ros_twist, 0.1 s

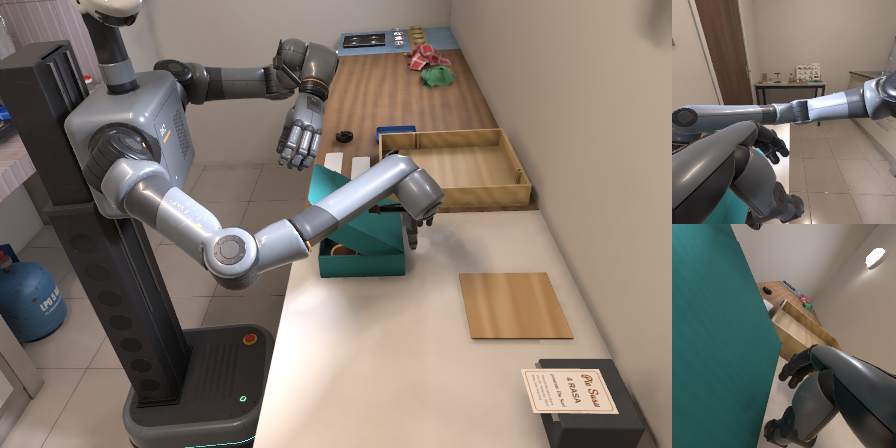R 650 -160 47, 3 13 -99, 23 96 13, 55, tips 16 11 123, 27 82 125, 6 83 125, -16 82 121. L 381 -99 242, -55 -18 -81, -23 97 -6, 55, tips 17 -11 124, 27 -82 125, 6 -83 124, -16 -83 121. Base. Camera 478 -1053 712, 0 82 -57, 100 -5 -8

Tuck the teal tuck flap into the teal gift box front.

right_twist: {linear: {x: -0.022, y: -0.010, z: -0.011}, angular: {x: 0.00, y: 0.00, z: 0.00}}
right_gripper: {position: 0.055}
right_thumb: {thumb_x: 0.000, thumb_y: 0.000, thumb_z: 0.000}
right_index: {index_x: 0.000, index_y: 0.000, index_z: 0.000}
right_middle: {middle_x: 0.000, middle_y: 0.000, middle_z: 0.000}
right_ring: {ring_x: 0.000, ring_y: 0.000, ring_z: 0.000}
left_twist: {linear: {x: 0.008, y: -0.007, z: -0.072}, angular: {x: 0.00, y: 0.00, z: 0.00}}
left_gripper: {position: 0.055}
left_thumb: {thumb_x: 0.000, thumb_y: 0.000, thumb_z: 0.000}
left_index: {index_x: 0.000, index_y: 0.000, index_z: 0.000}
left_middle: {middle_x: 0.000, middle_y: 0.000, middle_z: 0.000}
left_ring: {ring_x: 0.000, ring_y: 0.000, ring_z: 0.000}
cmd_vel: {linear: {x: 0.000, y: 0.000}, angular: {z: 0.00}}
